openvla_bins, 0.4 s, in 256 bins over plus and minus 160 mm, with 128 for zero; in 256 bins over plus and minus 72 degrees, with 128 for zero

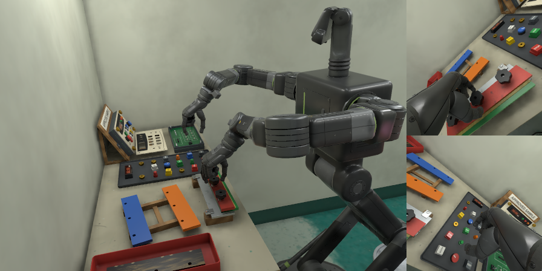R -39 -17 1266, 7 92 38, -97 14 -17, 30, tips 15 16 124, 15 78 125, 6 44 75, -10 40 66, -21 39 59. L 39 153 1065, 8 92 39, 99 -11 6, 25, tips 15 -19 124, 15 -75 125, 6 -43 74, -10 -40 66, -21 -39 59. Base. Camera 637, -7 -92 -38

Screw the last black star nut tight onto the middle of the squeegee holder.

128 128 128 128 128 128 81 128 128 128 128 128 128 128 128 128 128 128 128 128 128 128 128 128 128 123 69 104 70 128 128 128 128 127 128 128 128 128 128 128 128 128 129 128 128 128 128
